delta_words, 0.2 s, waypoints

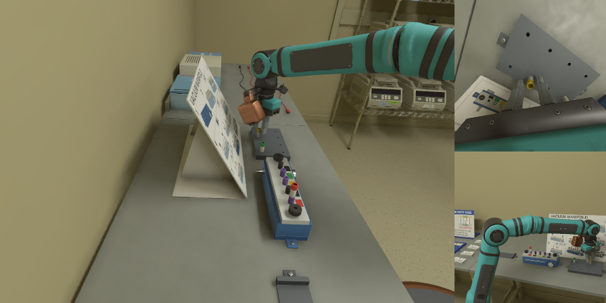R 139 420 857, 0 100 0, 72 0 -69, 27. Base. Camera 468, 3 52 86, 100 -6 0

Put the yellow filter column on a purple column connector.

R right 0 tipaway 0 B500500500
